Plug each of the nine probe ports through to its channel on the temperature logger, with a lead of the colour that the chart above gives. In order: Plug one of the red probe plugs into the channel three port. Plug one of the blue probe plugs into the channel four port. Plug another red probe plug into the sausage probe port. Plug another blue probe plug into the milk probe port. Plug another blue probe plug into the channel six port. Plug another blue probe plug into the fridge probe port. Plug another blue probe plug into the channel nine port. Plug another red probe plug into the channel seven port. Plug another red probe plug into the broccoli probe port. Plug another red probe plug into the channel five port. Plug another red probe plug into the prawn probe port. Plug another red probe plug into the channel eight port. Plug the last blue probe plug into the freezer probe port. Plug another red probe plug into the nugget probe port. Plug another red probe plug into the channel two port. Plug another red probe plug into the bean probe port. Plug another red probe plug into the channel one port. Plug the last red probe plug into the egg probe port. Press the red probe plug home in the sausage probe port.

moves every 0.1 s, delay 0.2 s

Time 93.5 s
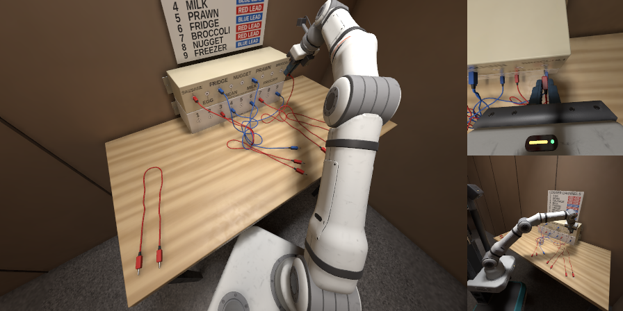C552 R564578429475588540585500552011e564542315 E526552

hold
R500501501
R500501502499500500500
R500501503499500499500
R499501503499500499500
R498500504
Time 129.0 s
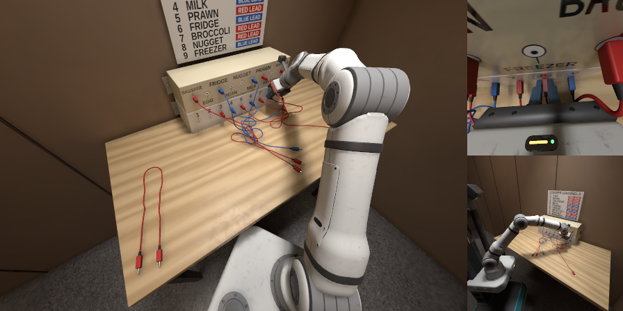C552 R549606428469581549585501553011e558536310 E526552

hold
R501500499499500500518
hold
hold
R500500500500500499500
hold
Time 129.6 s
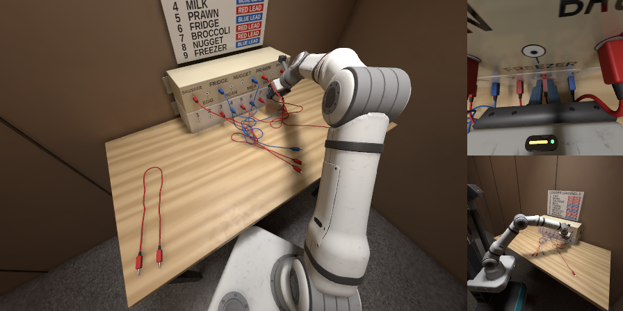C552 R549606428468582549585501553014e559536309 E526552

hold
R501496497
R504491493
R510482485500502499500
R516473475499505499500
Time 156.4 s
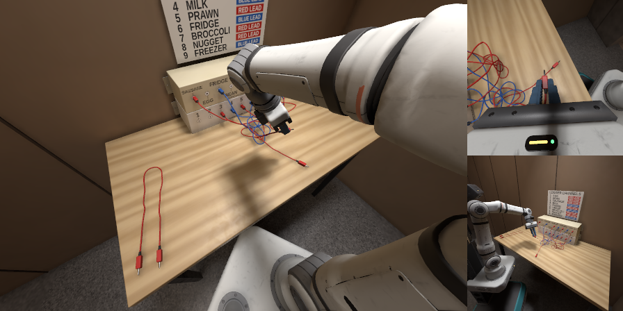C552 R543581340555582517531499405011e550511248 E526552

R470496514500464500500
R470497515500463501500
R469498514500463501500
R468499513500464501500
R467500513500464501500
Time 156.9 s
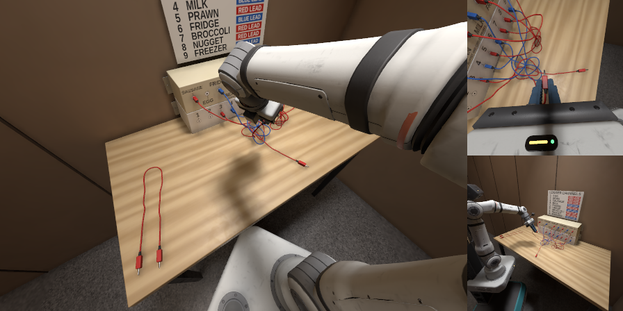C552 R528578348534582546582499442011e554511241 E526552

R466502514500464501500
R465504514501464501500
R463509517500465501500
R462515521500466501500
R462525527500471501500
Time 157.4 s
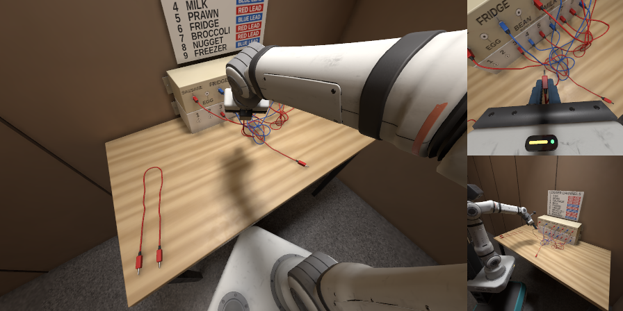C552 R511578355499582557600500502011e554511240 E526552

R463533531500476501500
R466539534500483500500
R471541534500489500500
R477538530500494501500
R483532525500497501500
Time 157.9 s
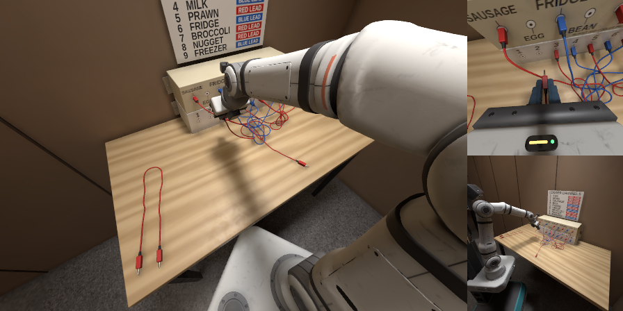C552 R492591368473582550588500548011e545512259 E526552

R489523517
R493516511
R497509505
hold
R500502501
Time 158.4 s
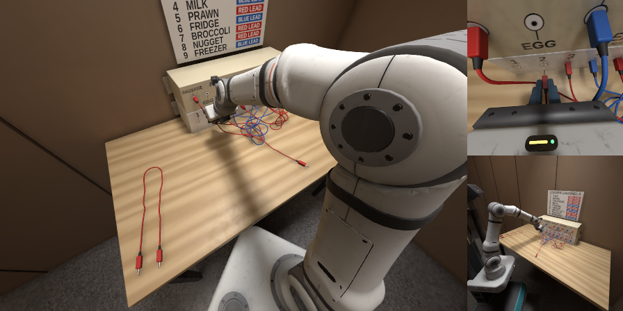C552 R484605379470582549585500553011e538517274 E526552

hold
hold
R500502501499500499500
R499503503498499499500
R498503504498499499500
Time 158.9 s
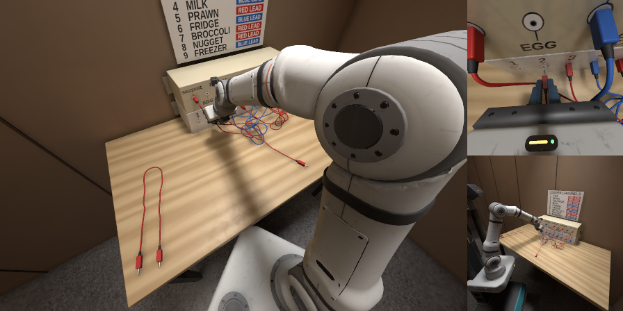C552 R484606380469582549585500553011e537517275 E526552

R498503504498499498500
R498502504
R497502505
R497502506
R497502506
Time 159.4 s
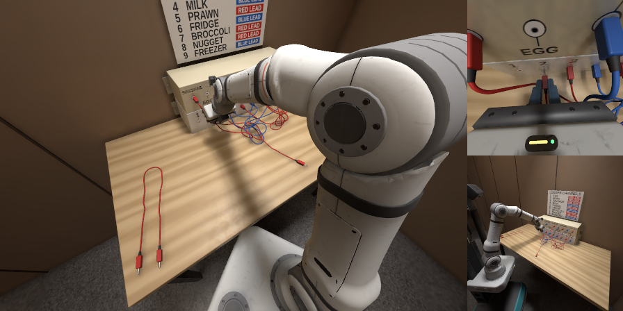C552 R483606381470583546584500554011e536518277 E526552

R496503508
R495503510
R496504509500501501500
R495504509501501501500
R495504510501500500500
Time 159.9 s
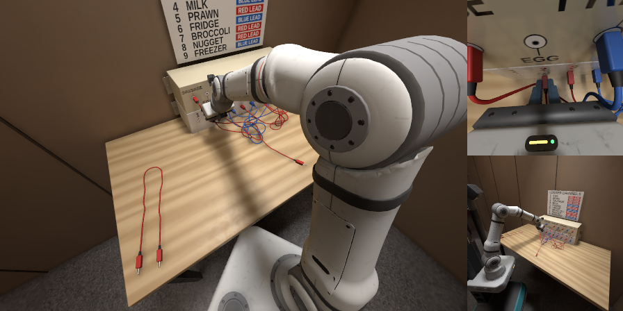C552 R481606384470583546584500554011e535519280 E526552

R495504510
R496504508
hold
hold
R499503504
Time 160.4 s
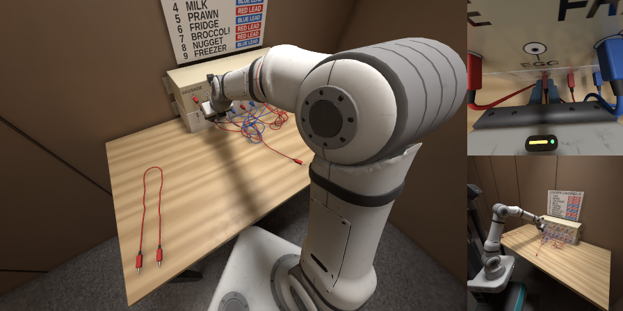C552 R480606385470583547584500554011e534520281 E526552

R501503500499500499500
R502503499
hold
hold
hold
R501503499499500499518
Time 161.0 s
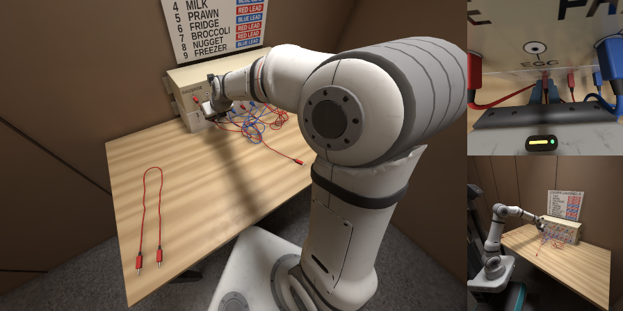C552 R481606385469583547584500554011e535520280 E526552

R501502499
R504496495499501499500
R507486490499502499500
R513471480499504499500
R519459472499506500500
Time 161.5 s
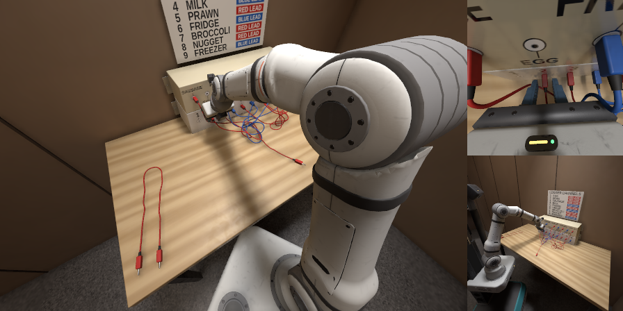C552 R482605383470583547584500554029e536519279 E526552

R525453467500509500500
R529453465500512500500
R534456464500518499500
R539461465500525499500
R542474470500532499500
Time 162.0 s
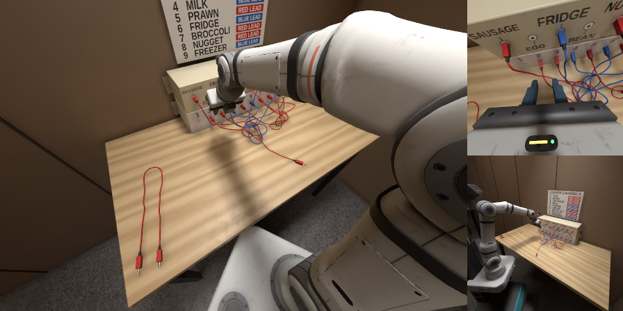C552 R493584369477583551591500541029e545513260 E526552

R542488477500536499500
R540503484499539499500
R538510488500540499500
R537514489500540499500
R537515489500539499500
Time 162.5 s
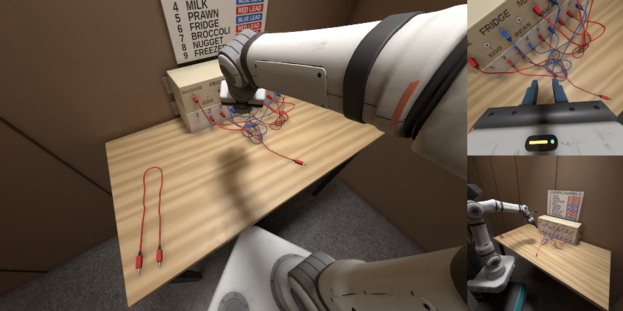C552 R513576356510583555599499483029e553511244 E526552

R536516488500539499500
R536517488500539499500
R536516487500540499500
R536516486500540499500
R534516486500539499500
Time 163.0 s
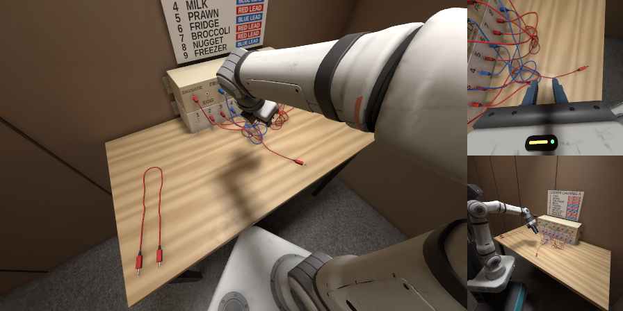C552 R532583350543582537566499425029e550511248 E526552

R534516485500538499500
R534516485499539499500
R534517485500539499500
R533519485500538499500
R532521485500537499500
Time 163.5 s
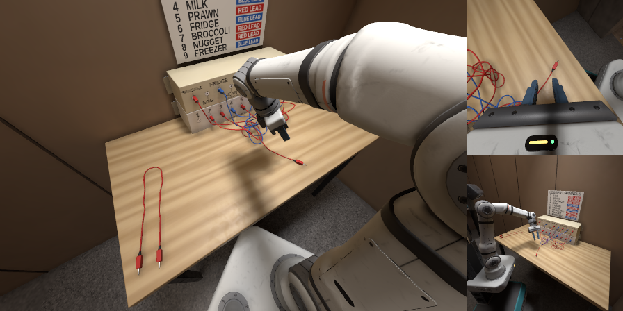C552 R550591343557582501503499400029e547512258 E526552

R528525487499534499500
R523528489499528499500
R515526493500517499500
R507520496500508500500
R502511499
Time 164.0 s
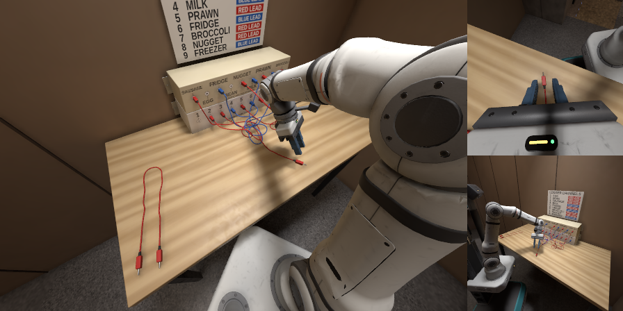C552 R564604336549581469447499415029e548515270 E526552

R500504500
hold
hold
R502504500501497500500
R503509500501494500500
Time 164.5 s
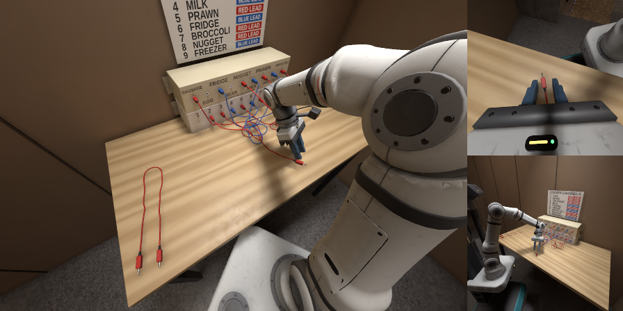C552 R565608336548581467444499417029e548516274 E526552

R504515500501493500500
R504519500501494500500
R503519500501496500500
R501515500
R500510500500499500500
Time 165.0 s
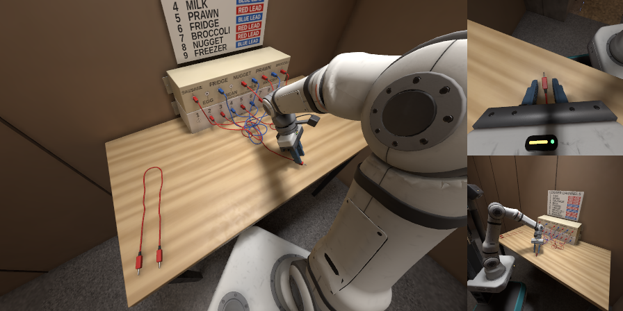C552 R567615335551582472452500412029e548516274 E526552

R500507500
hold
R500501500500500500471
hold
hold
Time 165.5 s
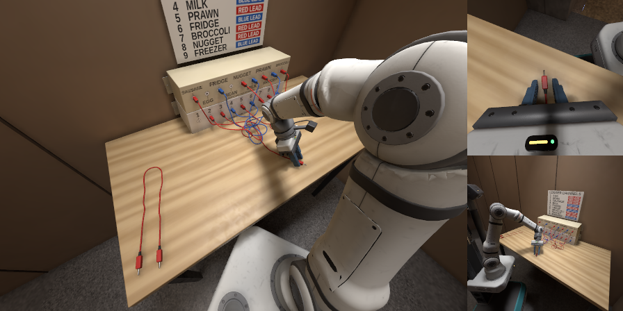C552 R567619336551582473453500412029e548517276 E526552

hold
hold
hold
R500499500
R500492500500498500500
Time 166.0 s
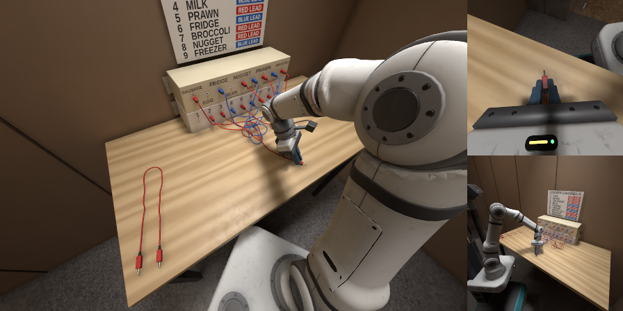C552 R567619335551582473453501412011e548517276 E526552

R499482501500495500500
R497467504500490500500
R494455507500484500500
R490448512500475500500
R486448516500469500500
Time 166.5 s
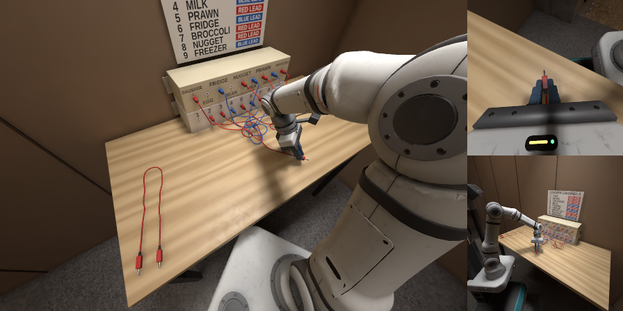C552 R566609337554582478462500407011e548515271 E526552

R483454521500465499500
R481462522500465499500
R479470522500464500500
R478476522500464500500
R477481523500464500500
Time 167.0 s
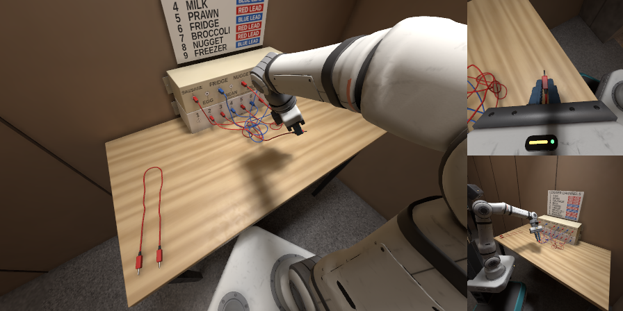C552 R558586346558581510518500402011e549512255 E526552

R476486523500464500500
R476490522500464501500
R475492521501464501500
R474494522501464501500
R474496521500464500500
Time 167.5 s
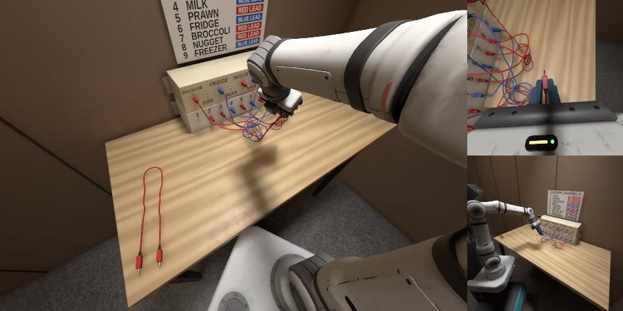C552 R546578357540582542573499431011e551511247 E526552

R473497521500464500500
R473498520500464500500
R473498519500465501500
R474499519500467501500
R473499521500468500500
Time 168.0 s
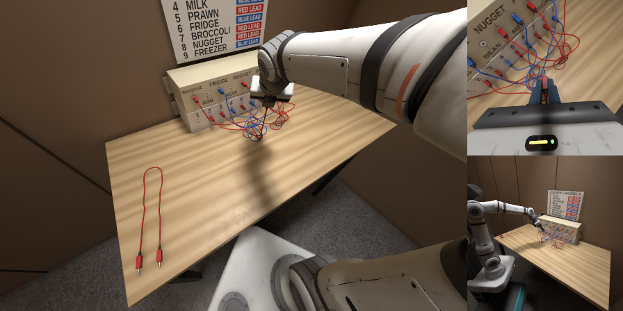C552 R532576368508582557599499488011e552511245 E526552

R471499524500468500500
R466501531500470500500
R464503537501474500500
R467505537501481500500
R474504532500489500500
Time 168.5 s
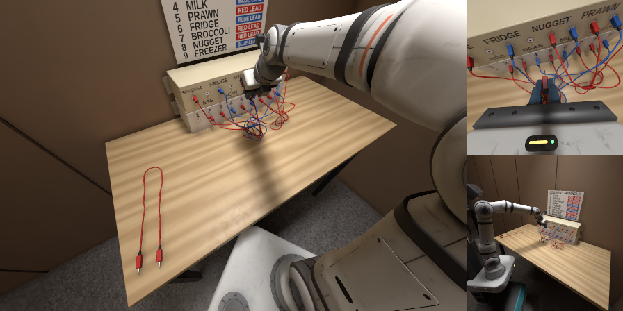C552 R517576381477582552591499541011e550512257 E526552

R483503523
R489503516
R495501508501499501500
hold
hold
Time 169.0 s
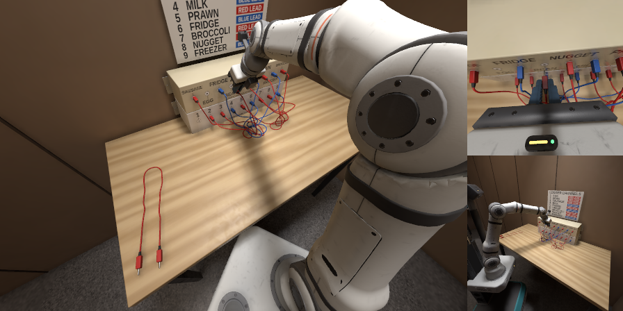C552 R507578394470582549585499553011e545516275 E526552

hold
hold
R500500502499501500500
R499500504
R498500505
R497499505
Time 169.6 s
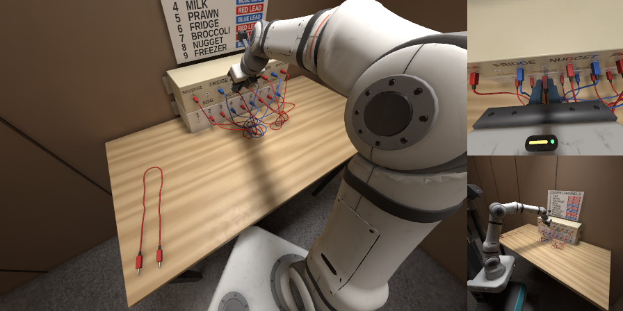C552 R506578394470582549585500553011e545517276 E526552

R497499505
R497500506
R497500505
R496501506
R496501507
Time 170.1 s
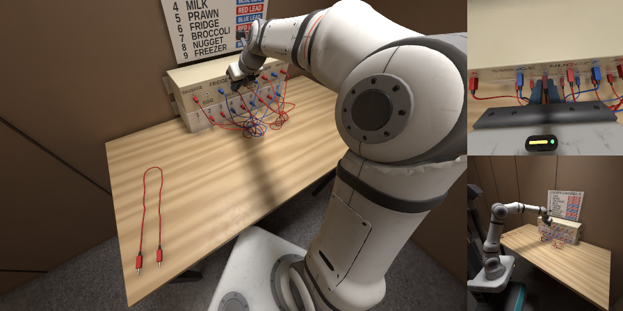C552 R505578397470582548585500553011e544518278 E526552

R496501507501500500500
R495501508502500501500
R495501509
R495501508
hold
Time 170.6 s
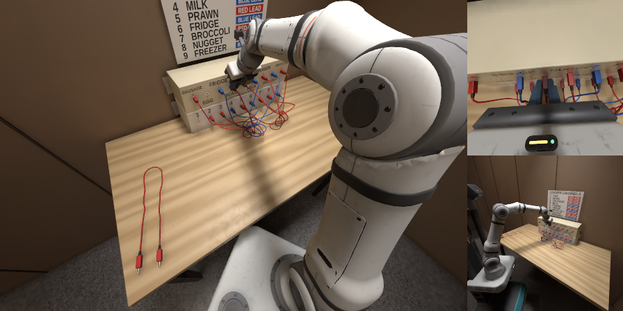C552 R504578399470582549585500553011e543519281 E526552

hold
R499501502501500500500
R500500500500500500500
R501500499
hold
hold
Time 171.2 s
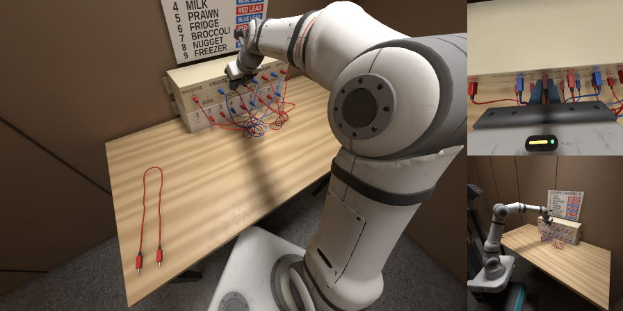C552 R504578399470582549585500553011e543519280 E526552

R500500499499500499518
R501499498
R504496493500499500500
R507492484500497500500
R511487469501492500500
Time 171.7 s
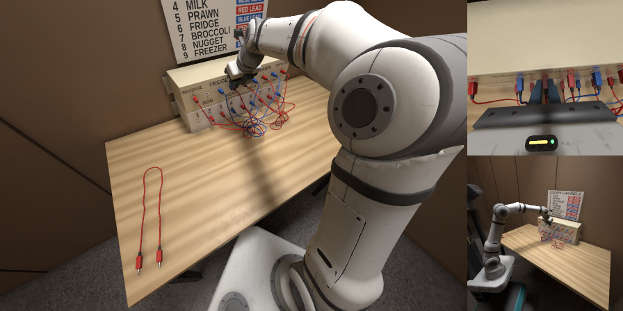C552 R504578398470582548585500553016e543519280 E526552

R511485455501485501500
R505487443501477501500
R495493437500470501500
R484501437500466501500
R478506439500464502500
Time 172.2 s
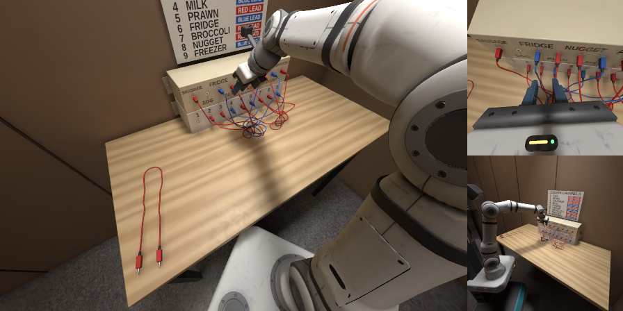C552 R507572378458581540569499573029e548514266 E526552

R473510441500462502500
R470512443500462502500
R470513444500462502500
R470515444500462502500
R471515443499462502500
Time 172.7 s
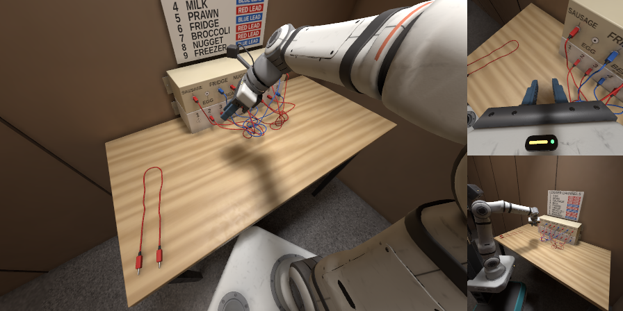C552 R495576348440580508513500599029e550512254 E526552

R471514443499462502500
R472514443498462502500
R472515443498462501500
R473515442498462501500
R473515442498462501500
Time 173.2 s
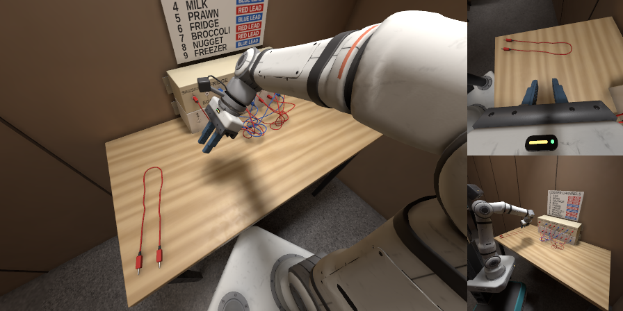C552 R481584319446577468449500586029e548512255 E526552

R474515442498462502500
R474515442498462501500
R474516442498463501500
R474517444498464501500
R475519445498464500500
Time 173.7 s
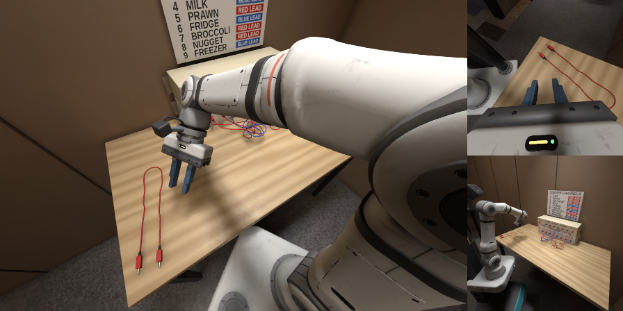C552 R468591290476576439407500537029e540513259 E526552

R476521448498466500500
R479524456498472500500
R484525466498478500500
R490523480499486500500
R495518490
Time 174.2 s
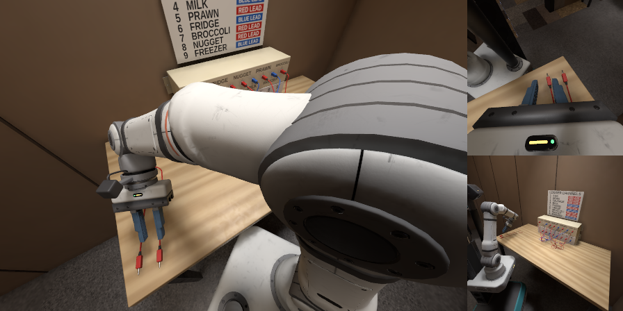C552 R456602265513573433402500482029e523517262 E526552

R499510497500498500500
hold
R499501500500500500500
hold
hold
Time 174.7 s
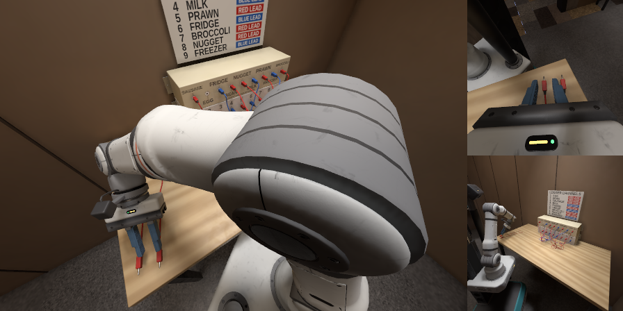C552 R454608261520573435404501472029e516520262 E526552

R501504500
R502509499
R503515499
R502519498499500501500
R502519499
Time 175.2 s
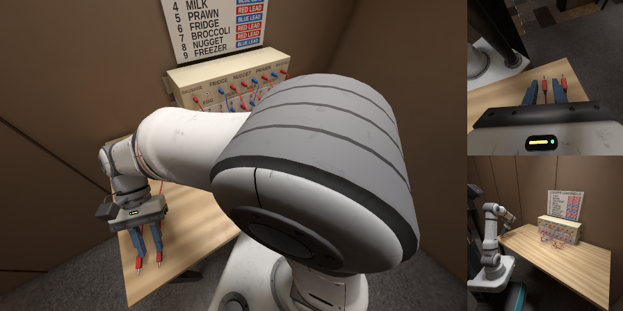C552 R455610261519573434404501472029e515520262 E526552

R501516500
R500511500
R500507500
R500503500
R500501500501500500471
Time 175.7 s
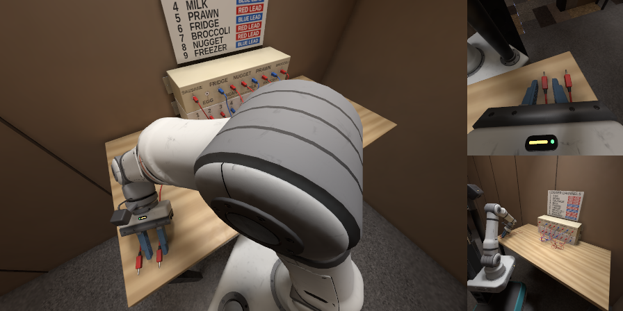C552 R455618260519572434404499472029e512522264 E526552

hold
hold
hold
hold
hold
hold
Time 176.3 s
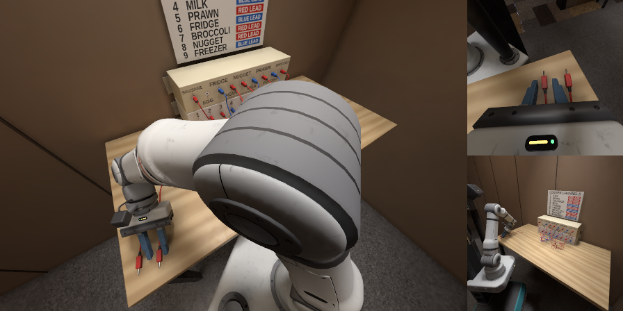C552 R455619260519573434404500472029e512522264 E526552

hold
hold
hold
R500498500
R500491501500502500500
R500481502500505500500
